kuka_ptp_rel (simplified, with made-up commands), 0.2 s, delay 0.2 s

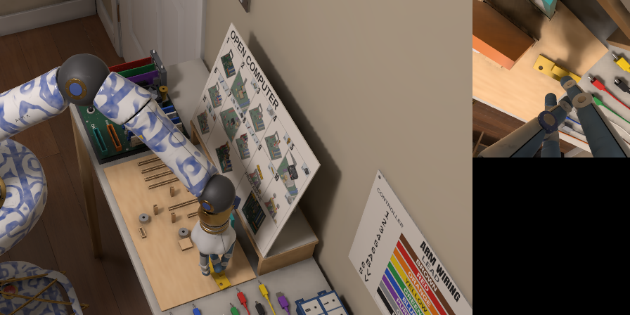R joints 16 50 -31 83 29 54 28, 503 -313 59, 0 0 -100, 14 -99 0, 30, tips 0 26 136, 17 14 156, -18 10 156. Torso joints 523. Base. Camera 121 -1083 1516, 29 55 -78, 91 -40 6

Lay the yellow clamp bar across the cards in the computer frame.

GRIP(140.7)
SET_thumb({thumb_x 0.0, thumb_y -17.7, thumb_z -4.3})
SET_index({index_x 5.6, index_y 2.7, index_z -2.4})
SET_middle({middle_x -5.3, middle_y 3.0, middle_z -2.2})
